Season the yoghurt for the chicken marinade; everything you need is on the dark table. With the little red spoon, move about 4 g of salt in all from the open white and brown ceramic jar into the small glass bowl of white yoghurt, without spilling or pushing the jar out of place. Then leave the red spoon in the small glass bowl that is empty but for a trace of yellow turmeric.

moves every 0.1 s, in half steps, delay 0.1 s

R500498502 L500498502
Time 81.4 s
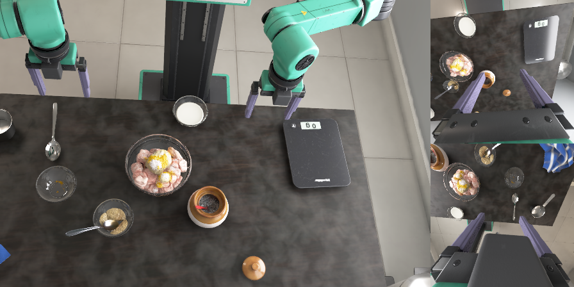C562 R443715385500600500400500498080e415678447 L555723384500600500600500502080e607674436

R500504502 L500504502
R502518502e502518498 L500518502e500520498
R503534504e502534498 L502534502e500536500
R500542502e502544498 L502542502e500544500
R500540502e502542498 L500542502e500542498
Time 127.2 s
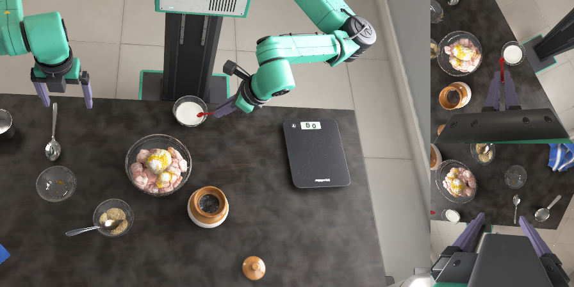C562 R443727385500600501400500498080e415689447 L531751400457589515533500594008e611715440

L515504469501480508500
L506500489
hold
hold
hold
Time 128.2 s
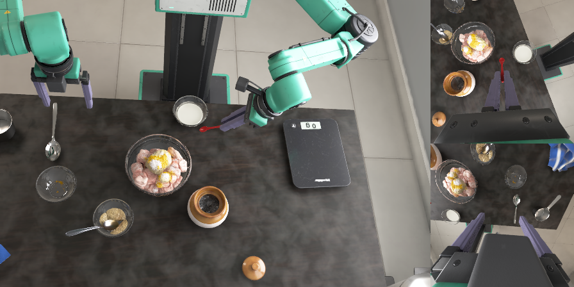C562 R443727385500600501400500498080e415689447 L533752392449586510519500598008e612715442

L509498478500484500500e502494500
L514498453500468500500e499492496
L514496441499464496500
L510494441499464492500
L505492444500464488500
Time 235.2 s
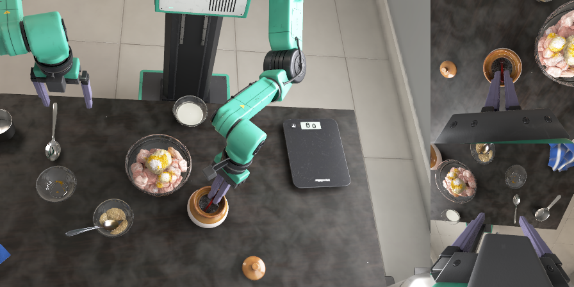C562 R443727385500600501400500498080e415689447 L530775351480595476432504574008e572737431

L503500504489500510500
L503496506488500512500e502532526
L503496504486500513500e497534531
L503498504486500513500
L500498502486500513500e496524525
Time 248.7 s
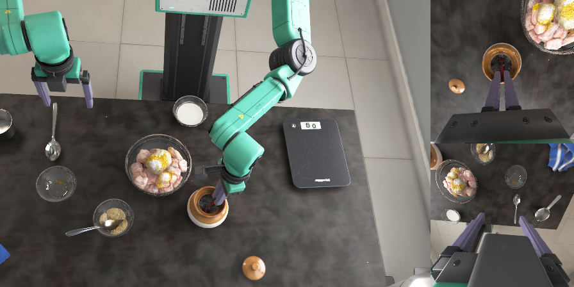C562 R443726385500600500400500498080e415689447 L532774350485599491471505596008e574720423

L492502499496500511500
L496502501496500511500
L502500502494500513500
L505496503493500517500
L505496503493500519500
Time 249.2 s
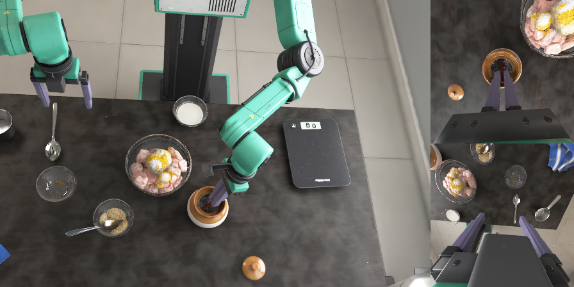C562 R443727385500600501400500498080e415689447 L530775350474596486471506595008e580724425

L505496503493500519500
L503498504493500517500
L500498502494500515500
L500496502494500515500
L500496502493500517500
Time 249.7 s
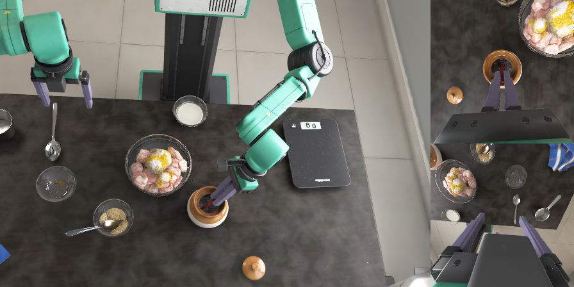C562 R443727385500600501400500498080e415689447 L531775350459589481470507595008e587728429

L503498504493500517500
L507494503495500517500
L509488505
L509484507498500502500
L512484508498500502500
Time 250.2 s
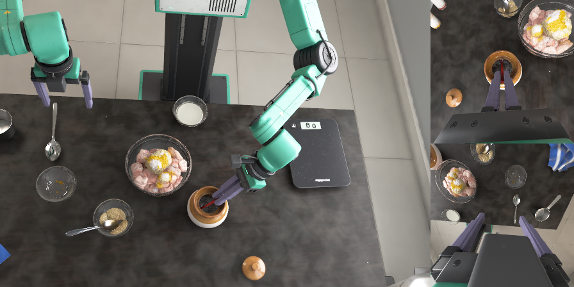C562 R443727385500600501400500498080e415689447 L532774350447581476469507595008e592731434

L516486510497500505500
L518488509497502509500
L522492509496500513500
L522494509494500515500
L522494510493500517500
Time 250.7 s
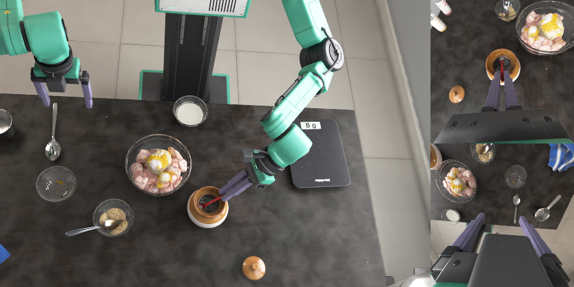C562 R443727385500600501400500498080e415689447 L536771352442577474468508594008e597732437

L520494511490500524500e527508530
L518492509487500533500
L515488508486500535500
L513488506486500535500
L509490505486500535500
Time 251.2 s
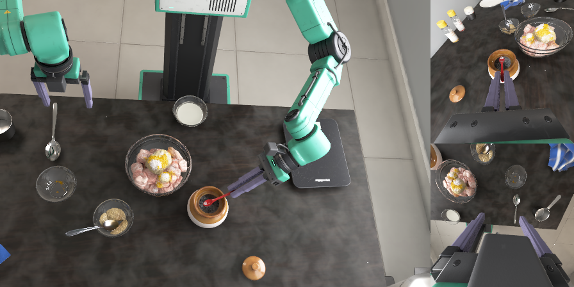C562 R443727385500600501400500498080e415689447 L541769354426558467466509594008e604736446

L509494505486500537500
L507496505486502537500
L505500505487502533500
L501502504491500520500
hold
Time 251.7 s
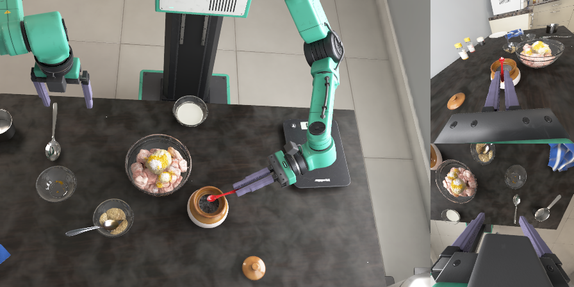C562 R443727385500600501400500498080e415689447 L543768354411527462463509593008e602742451

hold
hold
hold
L502498502
hold
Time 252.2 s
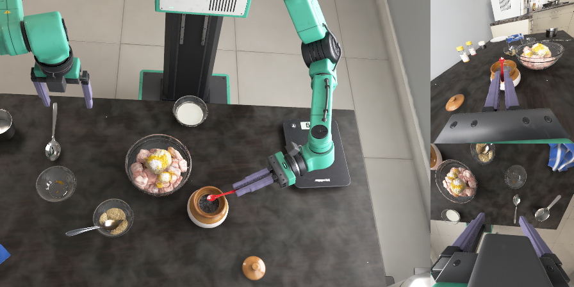C562 R443727385500600500400500498080e415689447 L543768355411524462463509592008e601743452

L501498504
L499498508500504502500
L498500514500506502500
L499498518499508504500
L498500523499510504500
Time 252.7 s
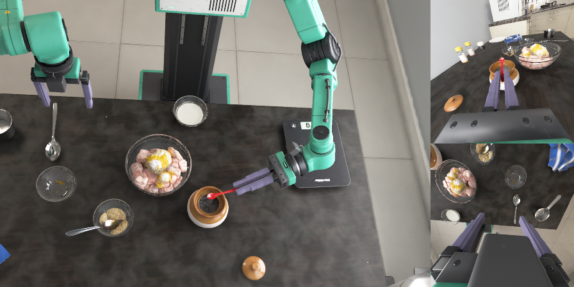C562 R443727385500600501400500498080e415689447 L543768356410523464465509593008e601743452

L496500527499512504500
L495500533499516504500
L496500537499518504500
L493498542499520504500
L492498548498524502500
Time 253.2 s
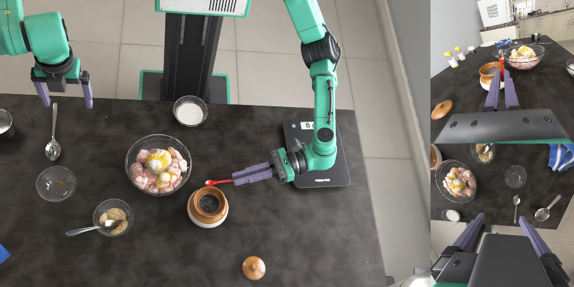C562 R443727385500600501400500498080e415689447 L542769363405519475476509597008e601743452

L492498550500526500500
L492500550500526500500
L491502552500526500500
L489502553500526500500
L488504551500524500500
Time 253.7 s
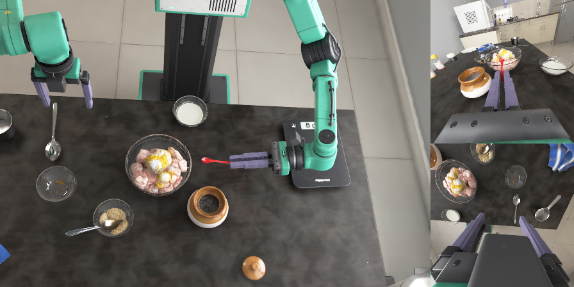C562 R443727385500600501400500498080e415689447 L539769378402518499501509600008e601743451

L488506551500524498500
L488508551500524498500
L488510551500524498500
L486510551500526498500
L486512551499526496500
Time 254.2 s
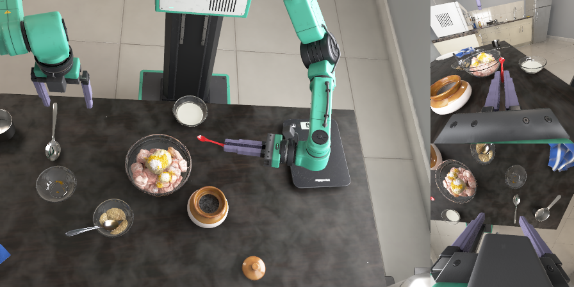C562 R443727385500600501400500498080e415689447 L537771389404519518520509597008e600744451

L486514549499524494500
L484514549497522494500
L484512551497522492500
L487510553494520487500
L490508548490514479500
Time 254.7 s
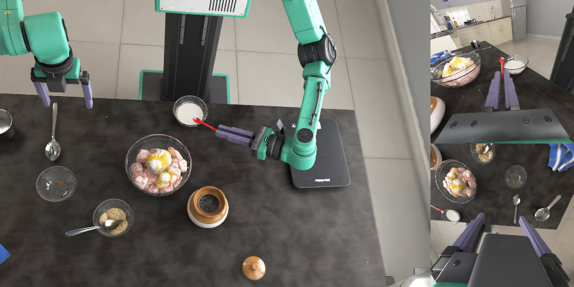C562 R443727385500600501400500498080e415689447 L532775404412526540544509590008e600744452

L492504540485506472500e534486521
L497498529483502470500
L497492517483500470500
L497490509483500468500
L499490504483500468500
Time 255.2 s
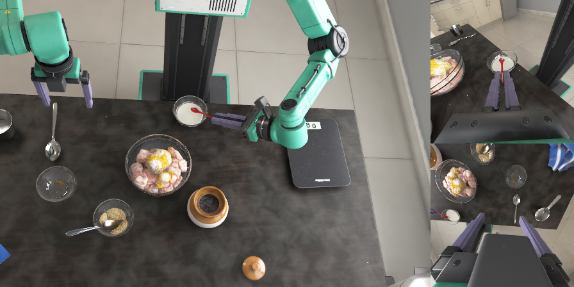C562 R443726385500600501400500498080e415689447 L530776412423551539550509586008e607741457

L496490503483500468500
L495490505485500468500
L495486505483500468500
L493484505483500468500
L491484508483500468500
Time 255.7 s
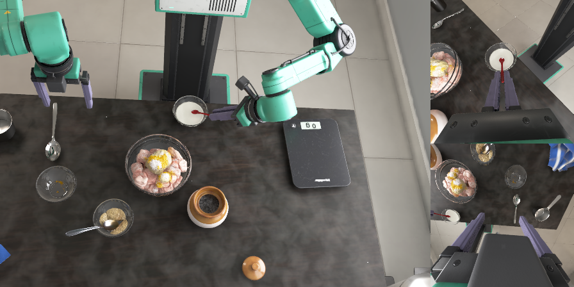C562 R443727385500600501400500498080e415689447 L529773412443577528552508585008e609737454

L489484508483500468500
L487482508483500468500
L488482510483500468500
L486484511483500468500
L486486511483500468500e465480449
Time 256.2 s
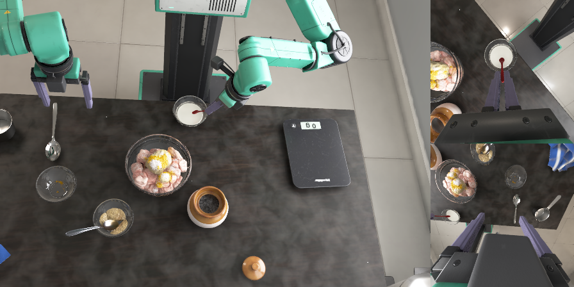C562 R443727385500600501400500498080e415689447 L526769414468594514554506584008e604735446

L487488508485500472500e469470450
L489490508488500478500e471474460
L493492507493500485500e480484475
L499496504497500494500
hold
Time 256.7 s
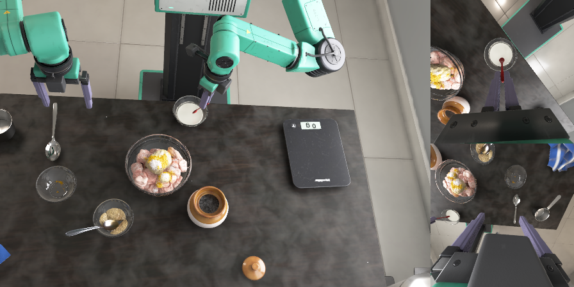C562 R443727385500600501400500498080e415689447 L523766416491600501555504583008e596730435

hold
hold
L500478502e502480489
L500456498e505458479
L508446472503496508500e519440483
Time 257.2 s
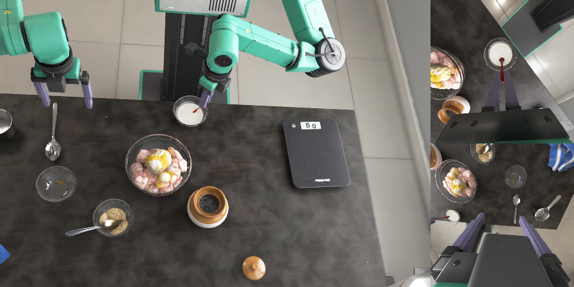C562 R443727385500600501400500498080e415689447 L523764416491600501555504583008e596728434

L517446442507490515500e529434491
L524448423507482517500e524452498
L527456416504476513500e512470498
L526468414504470510500
L526480414501468508500
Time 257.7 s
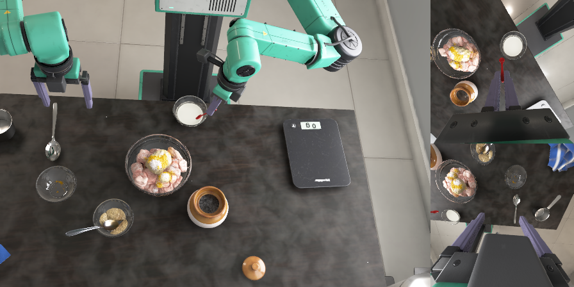C562 R443727385500600500400500498080e415689447 L526751400481598504544505590008e601715431

L524490413499468504500
L524496411498466502500
L522500411498466500500
L520500412498466500500
L520500412498466500500
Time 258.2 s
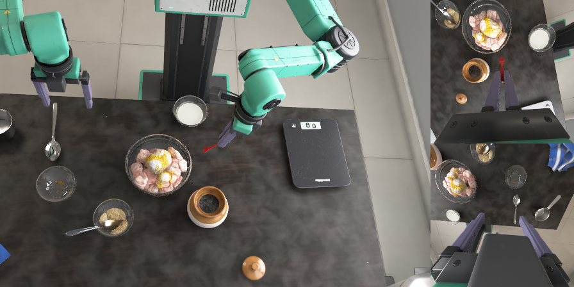C562 R443727385500600500400500498080e415689447 L532748376476597500515504599008e596712428

L518502416496466499500
L514512429496472499500
L513520443496478499500
L509522460498484498500
L506520475498490498500
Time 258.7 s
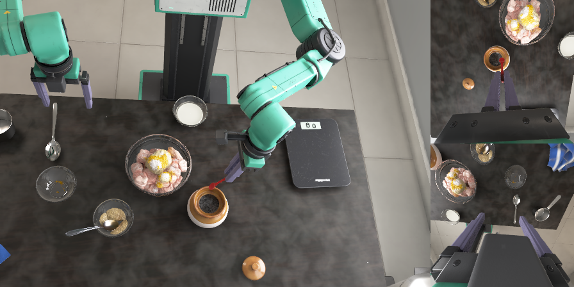C562 R443727385500600500400500498080e415689447 L536751355477597493488504599008e586710423

L502512488498494498500
hold
hold
hold
hold
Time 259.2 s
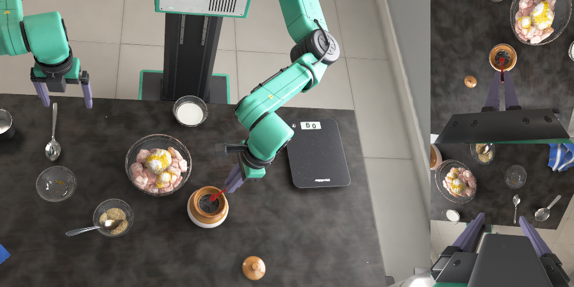C562 R443727385500600500400500498080e415689447 L537753351478597491483505598008e583710422

L500520502502500489500
L496540501506500477500
L492546499508500472500
L488546498506500473500
L488550498504500475500
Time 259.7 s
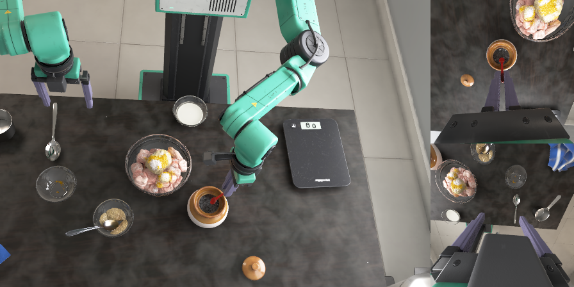C562 R443727385500600500400500498080e415689447 L536761351491599495484503599008e575710421

L488548498503500479500
L492536499
L494526501498502500500
L498518502496506515500
L500510502494508525500e571516502
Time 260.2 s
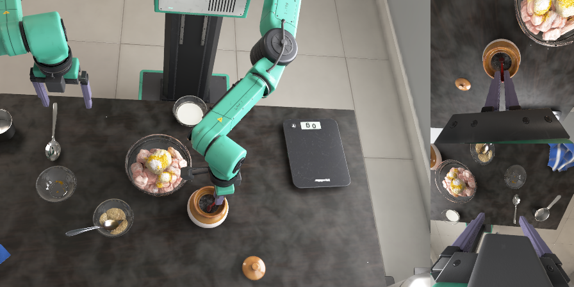C562 R443727385500600500400500498080e415689447 L532772350505600498485503599008e559710421

L502506502493510532500e574520504
L500508502493510534500
L496506501495510529500
L492506501496510523500
L492502501498508514500
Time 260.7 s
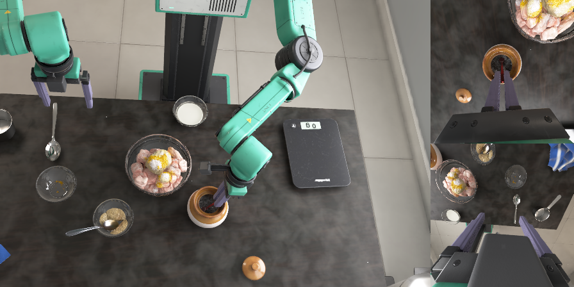C562 R443727385500600501400500498080e415689447 L532775349479597493492505600008e576716422

L496500503500502510500
L498498502498500512500
L505498503497500517500
L507496503497500519500
L505498503497500519500
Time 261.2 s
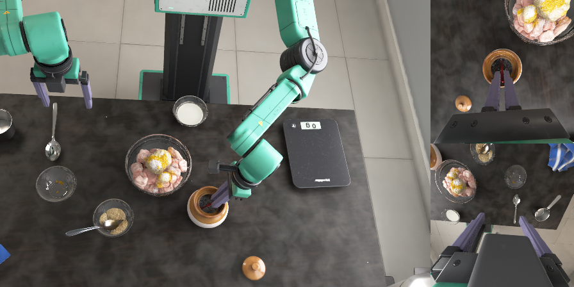C562 R443727385500600501400500498080e415689447 L531775349466594492495506600008e580719424

L503498504497500519500
L500498502497500519500
L498496502499500518500
L500496502499500516500
L503496504497500517500
